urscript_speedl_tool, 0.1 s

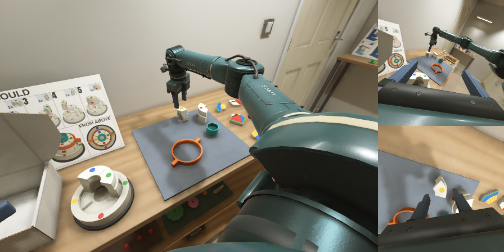R -39 396 655, 4 100 9, 49 -10 87, 55. L -297 237 129, 57 7 82, 81 -18 -55, 110. Base. Camera 515, 0 64 77, 100 0 0

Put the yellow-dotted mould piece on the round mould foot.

speedl(in_tool([0.000, -0.003, 0.040, 0.00, 0.00, -0.04]), a=5) # right
rq_move(126) # right
speedl(in_tool([0.000, 0.000, 0.000, 0.00, 0.00, 0.00]), a=5) # left
rq_move(0) # left
set_base([0.000, 0.000, 0.00])
